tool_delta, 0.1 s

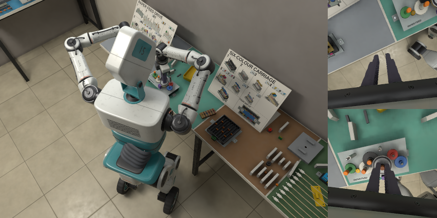R -69 1269 1097, 0 100 0, 33 0 -94, 12. L -273 1213 1221, 0 100 0, 39 0 -92, 19. Base. Camera 2150, -5 82 57, 100 6 0

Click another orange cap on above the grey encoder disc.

R500500504500500500489 B500500500
